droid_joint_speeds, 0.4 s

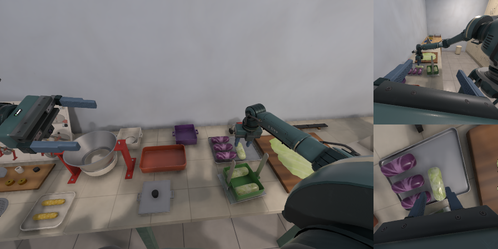R joints 29 55 -25 71 -125 81 26, 478 -515 78, 11 -5 -99, -46 -89 0, 47. L joints 51 28 -27 88 -56 86 -69, 451 60 418, -30 -94 -15, -92 33 -22, 110. Torso joints 445. Base. Head -25 38. Camera 107 -37 626, 71 -33 -62, -42 -91 0

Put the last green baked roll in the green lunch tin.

[-0.05, -0.07, -0.04, -0.17, -0.02, -0.18, -0.12, 0.57, 0.00, 0.00, 0.00, 0.00, 0.00, 0.00, 0.00, 0.00, 0.000, 0.000, 0.000, 0.000, 0.00, 0.00]
